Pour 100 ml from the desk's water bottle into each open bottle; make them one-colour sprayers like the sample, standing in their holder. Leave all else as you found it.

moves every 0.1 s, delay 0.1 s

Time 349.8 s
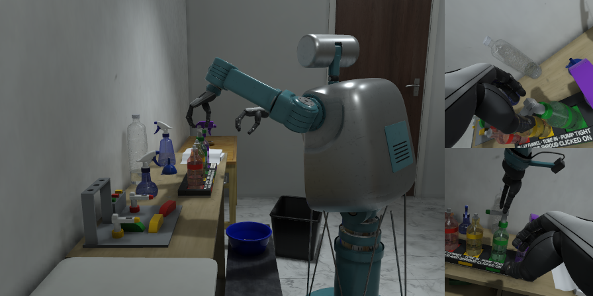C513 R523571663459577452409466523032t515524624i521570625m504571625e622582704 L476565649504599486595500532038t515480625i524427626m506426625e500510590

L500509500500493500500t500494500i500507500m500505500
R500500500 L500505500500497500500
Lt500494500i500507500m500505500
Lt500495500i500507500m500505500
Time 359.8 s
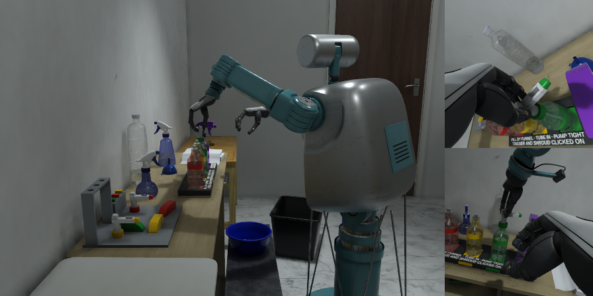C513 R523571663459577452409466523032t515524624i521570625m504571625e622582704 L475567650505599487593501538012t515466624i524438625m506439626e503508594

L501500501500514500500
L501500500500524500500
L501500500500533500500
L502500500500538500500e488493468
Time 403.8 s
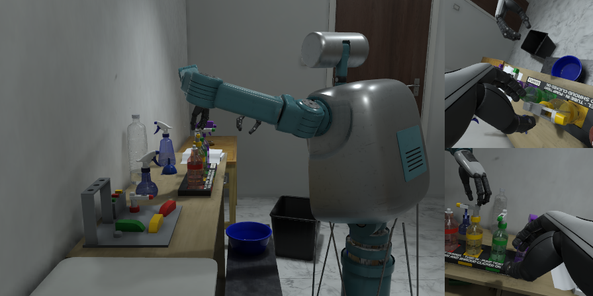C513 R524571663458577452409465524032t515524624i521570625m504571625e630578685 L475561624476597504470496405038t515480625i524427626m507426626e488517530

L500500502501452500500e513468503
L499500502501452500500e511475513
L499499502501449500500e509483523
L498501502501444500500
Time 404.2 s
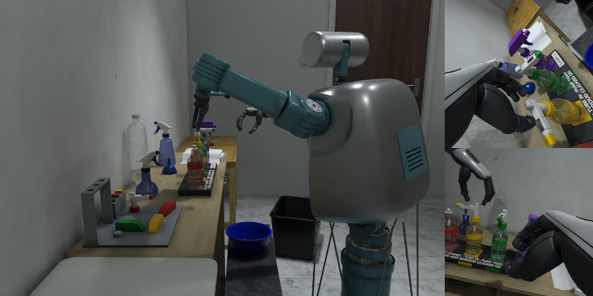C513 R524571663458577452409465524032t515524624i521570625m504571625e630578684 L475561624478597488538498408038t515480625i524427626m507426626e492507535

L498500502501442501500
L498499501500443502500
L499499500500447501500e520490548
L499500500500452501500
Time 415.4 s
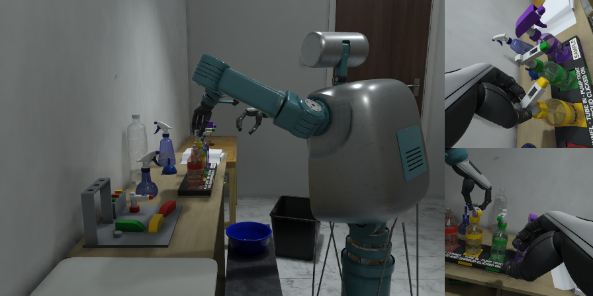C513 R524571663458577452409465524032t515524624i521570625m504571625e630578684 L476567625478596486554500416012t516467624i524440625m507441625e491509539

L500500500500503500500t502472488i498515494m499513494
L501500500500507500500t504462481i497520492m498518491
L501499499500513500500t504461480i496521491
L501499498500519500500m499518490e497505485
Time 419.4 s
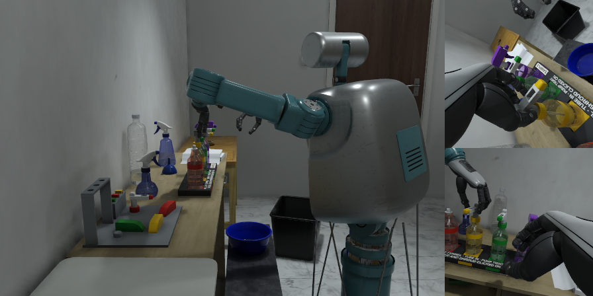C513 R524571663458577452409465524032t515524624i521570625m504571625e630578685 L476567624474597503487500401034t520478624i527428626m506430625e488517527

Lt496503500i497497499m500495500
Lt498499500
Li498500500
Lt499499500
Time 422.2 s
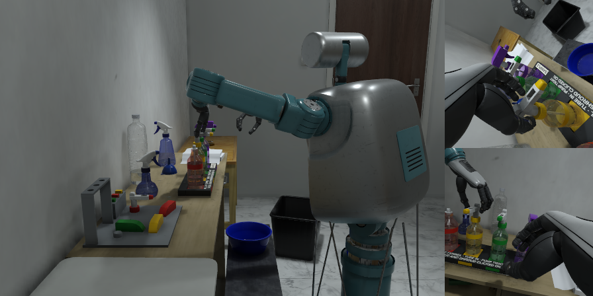C513 R524571663458577452409465524032t515524624i521570625m504571625e630578685 L476567624474597503487500401040t515481624i524426625m506425625e488517527

hold
hold
hold
hold
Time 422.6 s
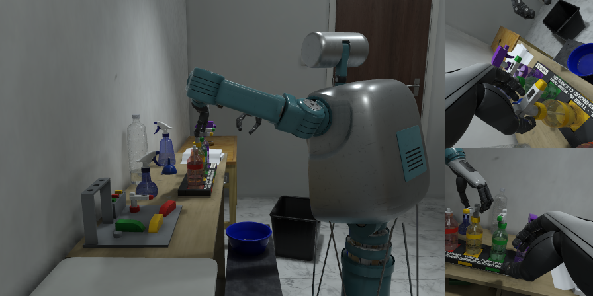C513 R524571663458577452409465524032t515524624i521570625m504571625e630578685 L476567624474597503487500401040t515481624i524426625m506425625e488517527

hold
hold
hold
hold
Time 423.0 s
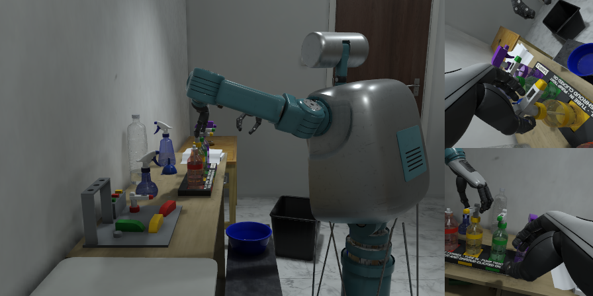C513 R524571663458577452409465524032t515524624i521570625m504571625e630578685 L476567624474597503487500401040t515481624i524426625m506425625e488517527

hold
hold
hold
hold
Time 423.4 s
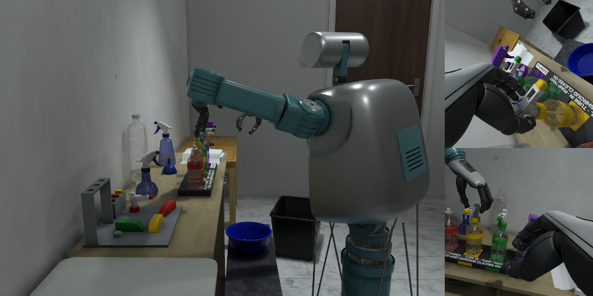C513 R524571663458577452409465524032t515524624i521570625m504571625e630578685 L476567624474597503487500401040t515481624i524426625m506425625e488517527

hold
hold
hold
hold
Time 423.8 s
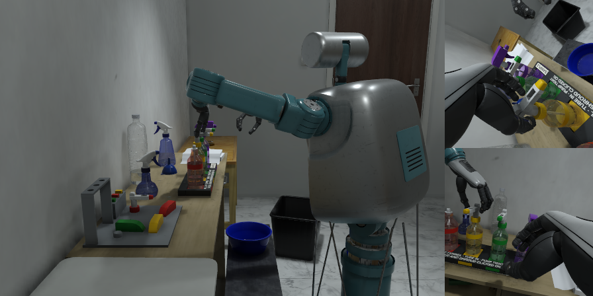C513 R524571663458577452409465524032t515524624i521570625m504571625e630578685 L476567624474597503487500401040t515481624i524426625m506425625e488517527

hold
hold
hold
hold
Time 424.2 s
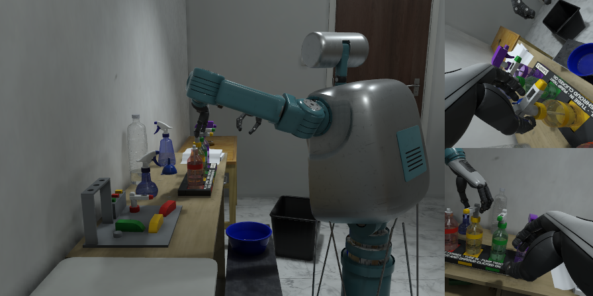C513 R524571663458577452409465524032t515524624i521570625m504571625e630578685 L476567624474597503487500401040t515481624i524426625m506425625e488517527

hold
hold
hold
hold
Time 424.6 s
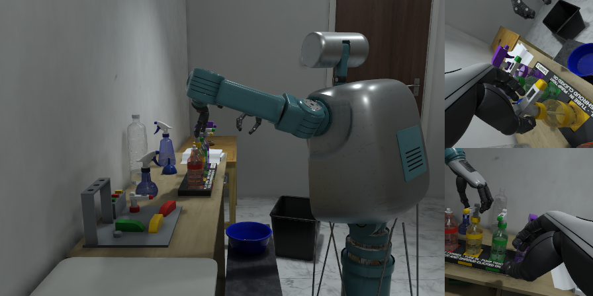C513 R524571663458577452409465524032t515524624i521570625m504571625e630578685 L476567624474597503487500401040t515481624i524426625m506425625e488517527

hold
hold
hold
hold
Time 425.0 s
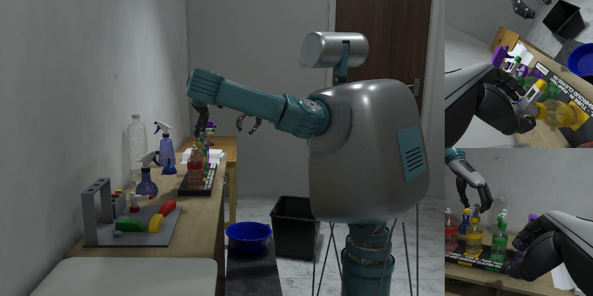C513 R524571663458577452409465524032t515524624i521570625m504571625e630578685 L476567624474597503487500401040t515481624i524426625m506425625e488517527

hold
hold
hold
hold
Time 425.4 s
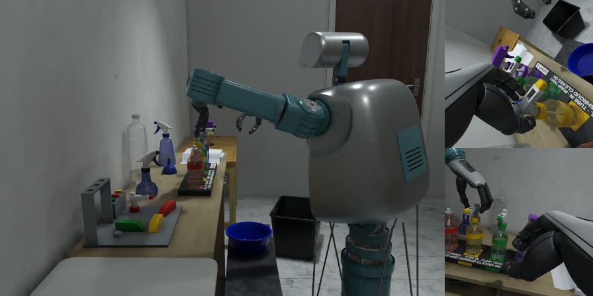C513 R524571663458577452409465524032t515524624i521570625m504571625e630578685 L476567624474597503487500401040t515481624i524426625m506425625e488517527

hold
hold
hold
hold
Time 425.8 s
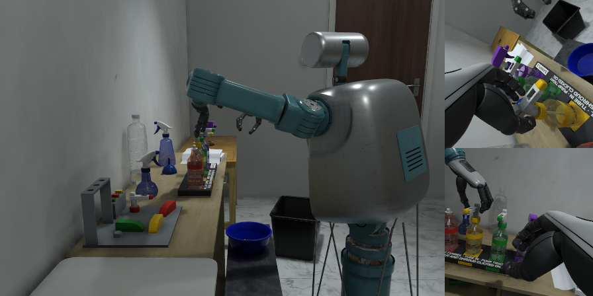C513 R524571663458577452409465524032t515524624i521570625m504571625e630578685 L476567624474597503487500401040t515481624i524426625m506425625e488517527

hold
hold
hold
hold
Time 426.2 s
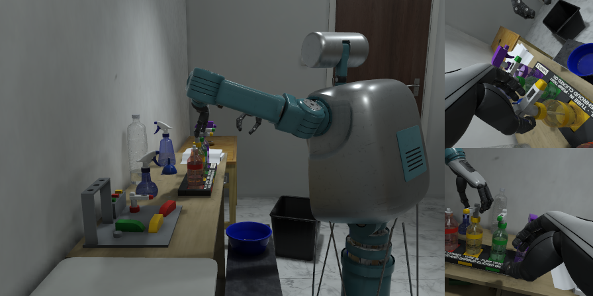C513 R524571663458577452409465524032t515524624i521570625m504571625e630578685 L476567624474597503487500401040t515481624i524426625m506425625e488517527

hold
hold
hold
hold
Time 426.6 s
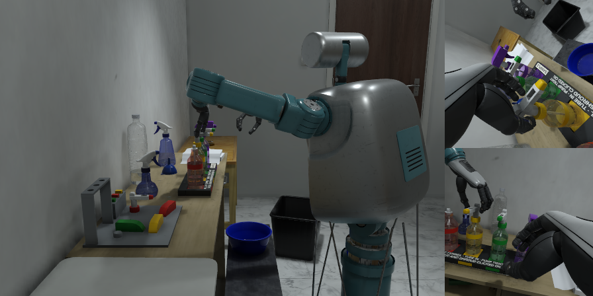C513 R524571663458577452409465524032t515524624i521570625m504571625e630578685 L476567624474597503487500401040t515481624i524426625m506425625e488517527

hold
hold
hold
hold
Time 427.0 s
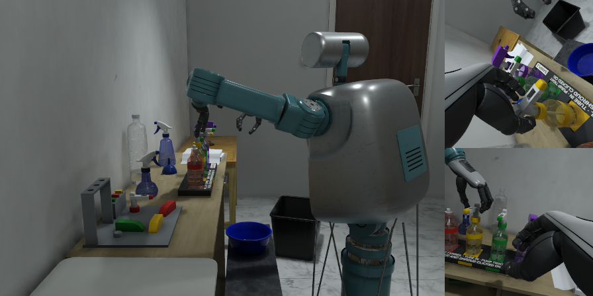C513 R524571663458577452409465524032t515524624i521570625m504571625e630578685 L476567624474597503487500401040t515481624i524426625m506425625e488517527

hold
hold
hold
hold
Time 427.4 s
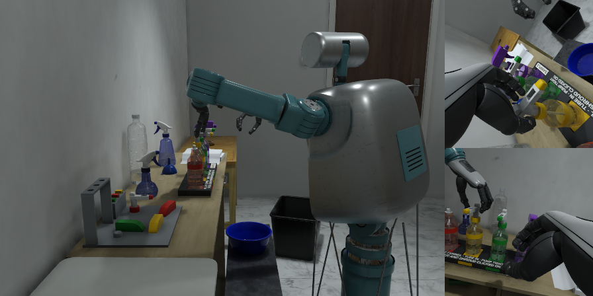C513 R524571663458577452409465524032t515524624i521570625m504571625e630578685 L476567624474597503487500401040t515481624i524426625m506425625e488517527

hold
hold
hold
hold
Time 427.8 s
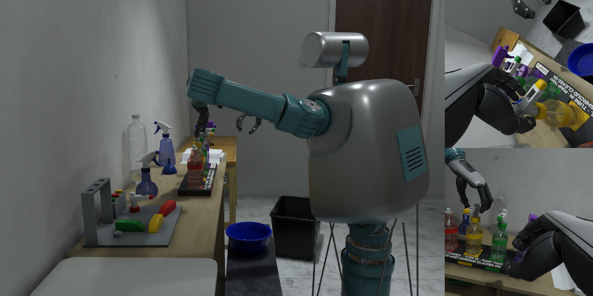C513 R524571663458577452409465524032t515524624i521570625m504571625e630578685 L476567624474597503487500401040t515481624i524426625m506425625e488517527

hold
hold
hold
hold
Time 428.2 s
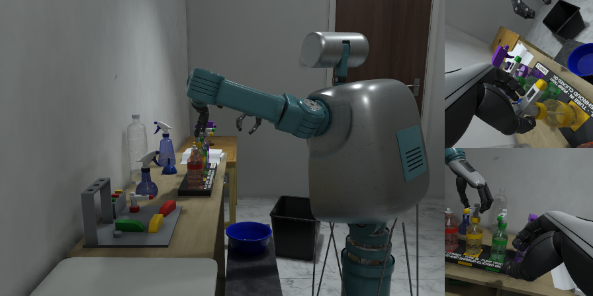C513 R524571663458577452409465524032t515524624i521570625m504571625e630578685 L476567624474597503487500401040t515481624i524426625m506425625e488517527

hold
hold
hold
hold
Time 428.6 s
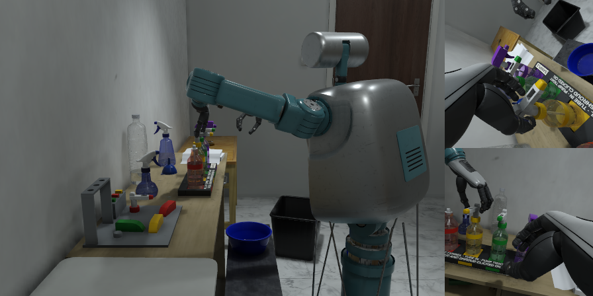C513 R524571663458577452409465524032t515524624i521570625m504571625e630578685 L476567624474597503487500401040t515481624i524426625m506425625e488517527

hold
hold
hold
hold
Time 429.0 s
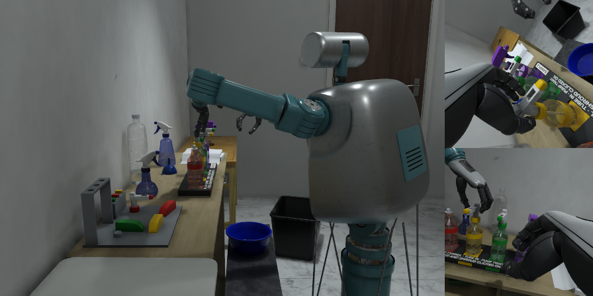C513 R524571663458577452409465524032t515524624i521570625m504571625e630578685 L476567624474597503487500401040t515481624i524426625m506425625e488517527

hold
hold
hold
hold
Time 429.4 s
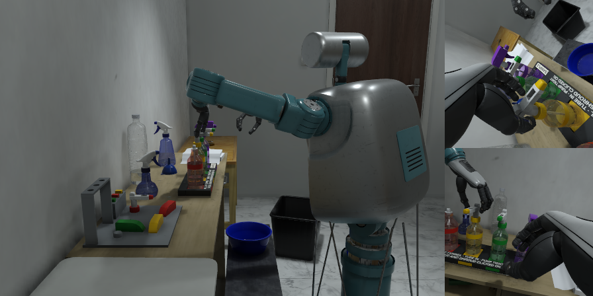C513 R524571663458577452409465524032t515524624i521570625m504571625e630578685 L476567624474597503487500401040t515481624i524426625m506425625e488517527

hold
hold
hold
hold
